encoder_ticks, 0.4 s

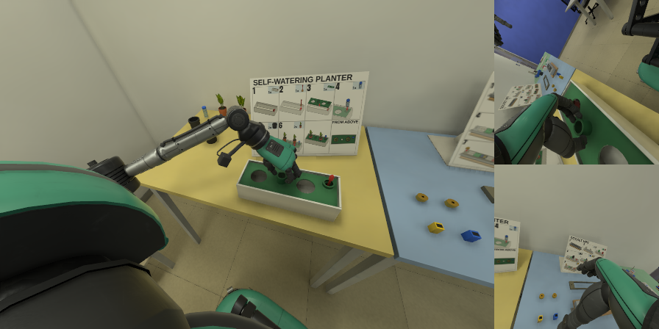R joints 64 71 -19 129 -116 91 -118, 476 -269 353, 29 17 -94, 93 -27 24, 96, tips 15 -12 123, 21 106 124, 4 106 125, -13 107 122, -28 104 102. L joints 37 58 -30 119 86 -69 -56, 451 157 95, 29 -2 -96, 2 100 -2, 31, tips 14 -23 124, 23 -69 126, 5 -69 125, -10 -43 56, -22 -41 51. Torso joints 227. Base. Head 32 38. Camera 135 46 480, 56 42 -71, 53 -84 -8
2775,2853,1832,3521,732,3088,700,96,15,-12,123,21,106,124,4,106,125,-13,107,122,-28,104,102,2465,2702,1708,3404,3022,1263,1411,31,14,-23,124,23,-69,126,5,-69,125,-10,-43,56,-22,-41,51,227,0,0,2048,2418,2486

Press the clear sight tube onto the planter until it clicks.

2776,2852,1832,3521,732,3089,701,96,15,-12,123,21,106,124,4,106,125,-13,107,122,-28,104,102,2455,2780,1795,3385,3114,1243,1404,53,15,-13,124,23,-81,125,6,-81,125,-10,-41,63,-21,-40,57,228,0,0,2048,2418,2486
